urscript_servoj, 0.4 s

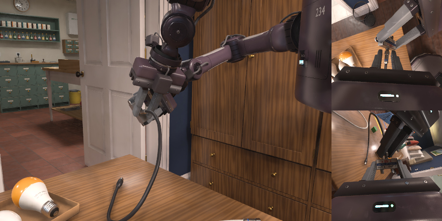R joints 78 59 -98 113 -6 12 -173, 535 -16 162, 34 90 -29, 49 9 86, 54. L joints 110 32 -102 112 -64 -6 -70, 522 19 166, 39 -24 -89, -83 -51 -23, 23. Torso joints 646. Base. Camera 402 631 294, 11 -97 -20, -99 -11 1
servoj([1.3634, 1.0365, -1.7071, 1.9651, -0.1018, 0.2129, -3.0152]) # right
rq_move(130) # right
servoj([1.9268, 0.5517, -1.7750, 1.9632, -1.1241, -0.1098, -1.2172]) # left
rq_move(202) # left
set_torso([0.646])
set_base([0.000, 0.000, 0.0000])

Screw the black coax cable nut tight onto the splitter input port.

servoj([1.3625, 1.0384, -1.7069, 1.9656, -0.1001, 0.2154, -3.0152]) # right
rq_move(162) # right
servoj([1.7416, 0.6724, -1.6487, 1.7057, -1.0516, 0.3943, -1.1846]) # left
set_base([0.000, 0.000, 0.0001])
